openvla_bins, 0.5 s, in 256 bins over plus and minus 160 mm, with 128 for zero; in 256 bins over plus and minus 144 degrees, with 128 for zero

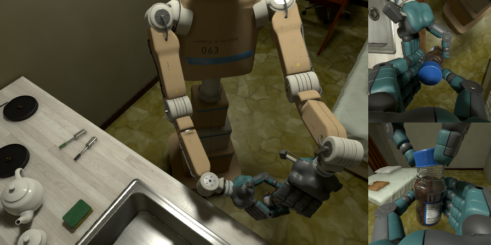R 344 283 960, 97 22 6, -17 88 -44, 68, tips 0 -48 180, 43 46 184, 14 46 184, -14 46 184, -43 46 184. L 362 236 862, -13 61 78, 54 -62 57, 56, tips 0 44 180, 43 -37 183, 14 -37 183, -14 -37 183, -43 -37 183. Camera 1027, -1 -60 -80

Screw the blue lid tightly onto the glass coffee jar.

127 136 121 121 127 128 87 128 128 128 128 128 128 128 128 128 128 128 128 128 128 128 128 128 128 128 128 128 67 128 128 128 128 128 128 128 128 128 128 128 128 128 128 128
